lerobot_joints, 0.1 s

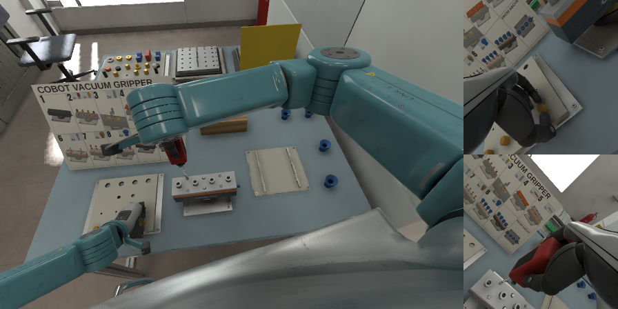R joints 77 10 -88 109 40 -101 98, 414 20 273, -1 1 -100, 100 -9 -1, 35, tips 16 20 124, 22 70 125, 7 70 125. L joints 31 48 -84 108 -3 -53 80, 348 188 13, 0 0 -100, -98 17 0, 11, tips 18 -28 106, 18 -66 108, 6 -43 74. Torso joints 509. Base. Head -17 56. Camera 88 -21 674, 53 -17 -83, -30 -96 0
{"right_j1.pos": 76.8, "right_j2.pos": 10.3, "right_j3.pos": -87.8, "right_j4.pos": 109.0, "right_j5.pos": 40.2, "right_j6.pos": -100.8, "right_j7.pos": 98.2, "right_grip.pos": 37, "right_thumb_x.pos": 16.3, "right_thumb_y.pos": 19.5, "right_thumb_z.pos": 124.3, "right_index_x.pos": 22.4, "right_index_y.pos": 69.8, "right_index_z.pos": 125.1, "right_middle_x.pos": 6.9, "right_middle_y.pos": 69.9, "right_middle_z.pos": 125.2, "left_j1.pos": 31.2, "left_j2.pos": 48.1, "left_j3.pos": -84.5, "left_j4.pos": 107.6, "left_j5.pos": -2.8, "left_j6.pos": -53.2, "left_j7.pos": 79.7, "left_grip.pos": 12, "left_thumb_x.pos": 17.8, "left_thumb_y.pos": -28.5, "left_thumb_z.pos": 106.0, "left_index_x.pos": 17.6, "left_index_y.pos": -66.0, "left_index_z.pos": 108.1, "left_middle_x.pos": 6.1, "left_middle_y.pos": -43.2, "left_middle_z.pos": 74.0, "t1.pos": 508.6, "forward.pos": 0.0, "left.pos": 0.0, "turn_left.pos": 0.0, "pan.pos": -17.2, "tilt.pos": 56.0}

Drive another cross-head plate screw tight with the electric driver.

{"right_j1.pos": 76.3, "right_j2.pos": 10.4, "right_j3.pos": -88.2, "right_j4.pos": 109.0, "right_j5.pos": 39.5, "right_j6.pos": -100.4, "right_j7.pos": 98.4, "right_grip.pos": 21, "right_thumb_x.pos": 20.5, "right_thumb_y.pos": 61.4, "right_thumb_z.pos": 107.4, "right_index_x.pos": 20.4, "right_index_y.pos": 49.4, "right_index_z.pos": 118.7, "right_middle_x.pos": 5.5, "right_middle_y.pos": 49.8, "right_middle_z.pos": 116.4, "left_j1.pos": 31.2, "left_j2.pos": 48.1, "left_j3.pos": -84.5, "left_j4.pos": 107.6, "left_j5.pos": -2.8, "left_j6.pos": -53.2, "left_j7.pos": 79.7, "left_grip.pos": 12, "left_thumb_x.pos": 18.0, "left_thumb_y.pos": -27.6, "left_thumb_z.pos": 106.9, "left_index_x.pos": 16.9, "left_index_y.pos": -65.5, "left_index_z.pos": 108.4, "left_middle_x.pos": 5.8, "left_middle_y.pos": -43.4, "left_middle_z.pos": 73.3, "t1.pos": 508.7, "forward.pos": 0.0, "left.pos": 0.0, "turn_left.pos": 0.0, "pan.pos": -17.1, "tilt.pos": 55.9}
